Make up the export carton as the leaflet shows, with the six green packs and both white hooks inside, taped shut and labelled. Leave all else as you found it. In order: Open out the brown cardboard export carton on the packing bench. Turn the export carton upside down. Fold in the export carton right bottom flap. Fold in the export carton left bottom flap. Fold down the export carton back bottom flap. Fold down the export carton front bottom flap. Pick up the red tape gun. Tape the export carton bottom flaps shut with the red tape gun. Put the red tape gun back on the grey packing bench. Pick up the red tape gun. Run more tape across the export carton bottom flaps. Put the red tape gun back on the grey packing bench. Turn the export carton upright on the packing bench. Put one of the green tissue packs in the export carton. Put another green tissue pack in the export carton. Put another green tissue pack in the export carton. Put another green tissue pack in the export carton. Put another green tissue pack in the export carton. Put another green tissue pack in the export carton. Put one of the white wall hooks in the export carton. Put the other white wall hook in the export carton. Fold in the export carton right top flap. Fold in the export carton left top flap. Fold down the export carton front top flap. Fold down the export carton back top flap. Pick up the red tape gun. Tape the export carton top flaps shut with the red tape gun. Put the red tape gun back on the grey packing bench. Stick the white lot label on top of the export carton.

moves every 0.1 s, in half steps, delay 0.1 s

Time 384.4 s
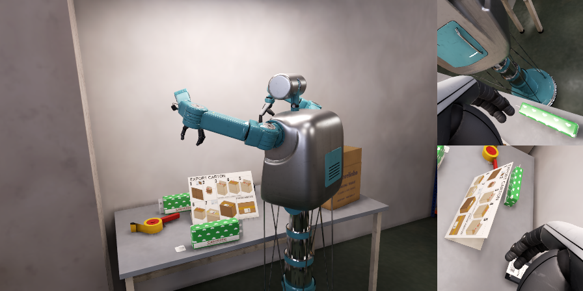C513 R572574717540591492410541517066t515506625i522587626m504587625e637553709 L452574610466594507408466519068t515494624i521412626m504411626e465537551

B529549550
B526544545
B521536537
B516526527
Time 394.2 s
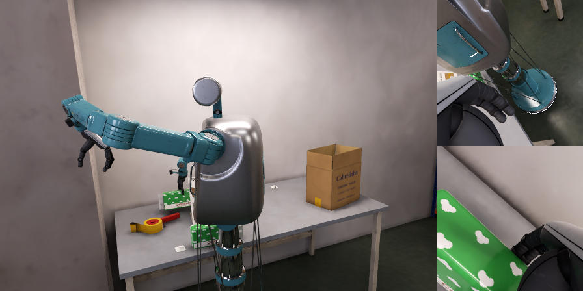C513 R427683723509594467475534591054t515512624i520581625m503581625e481586691 L374573511468594488412466467068t515494624i521412626m504411626e417537467

R500390500
R498388500
R498388500
R498388500
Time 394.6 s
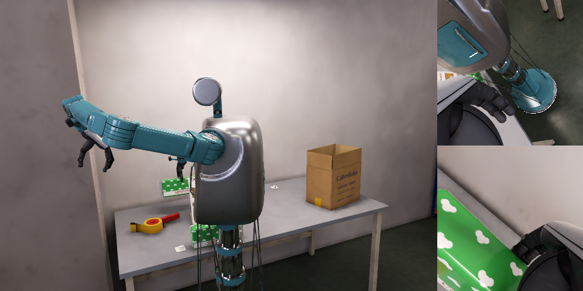C513 R427659723509594467475534591054t515512624i520581625m503581625e491574696 L374574511468594488412466467068t515494624i521412626m504411626e417537467

R500388500
R500388500t500528495i500482497m501489498
R500388500
R498392500500498500500
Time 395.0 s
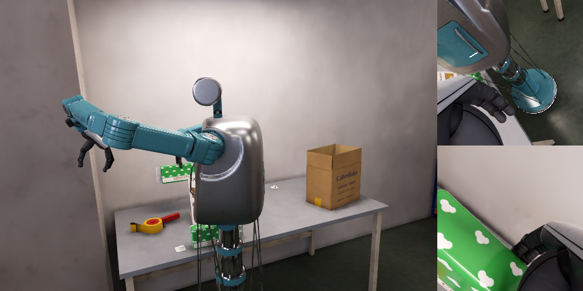C513 R428635723509594467475534591054t515512624i521581625m504581625e498567697 L374574511468594488412466467068t515494624i521412626m504411626e417537467

R498404496500490500500
R497418492498482500500
R495434488498474498500
R495446486500466498500
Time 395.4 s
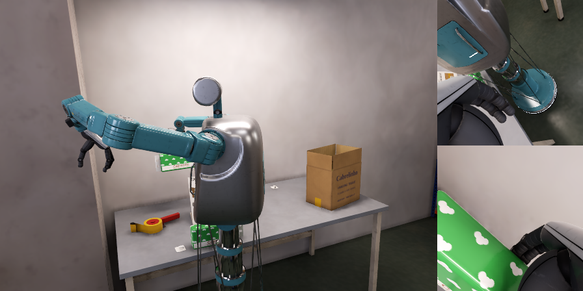C513 R427616722512594468467534588054t514512624i521581625m504581625e501563698 L374574511468594488412466467068t515494624i521412626m504411626e417537467

R495454484500462500500
R495454484500464500500t503527495
R495454482500464500500
R495454478498462500500
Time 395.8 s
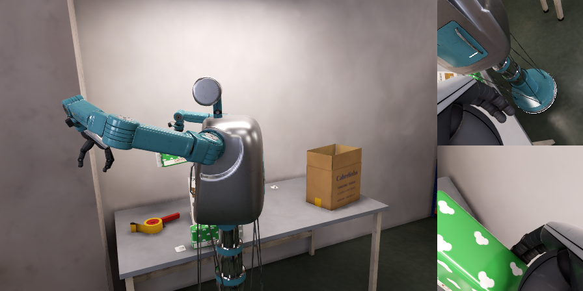C513 R427606719520594473445534576054t514512624i521581625m504581625e501562698 L374574511468594488412466467068t515494624i521412626m504411626e417537467

R492452464498464500500
R491452448500468500500
R487450429500470500500
R484450411500472500500
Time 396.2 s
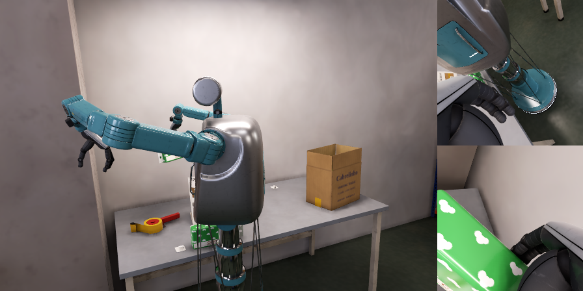C513 R425596710526594479427534559054t515512624i521581625m504581625e501561698 L374574511468594488412466467068t515494624i521412626m504411626e417537467

R482450403500474500500e478486499 Le500502500
R484450401498474498500
R484448403498474498500
R484452403498474500500
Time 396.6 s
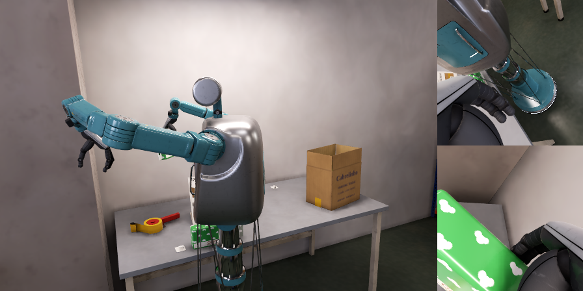C513 R422585690530594485416534543054t515512624i521581625m504581625e496558697 L374574511468594488412466467068t515494624i521412626m504411626e417537468

R484452405500474500500
R484456411500476500500
R488466433498482500500
R493478456498490500500
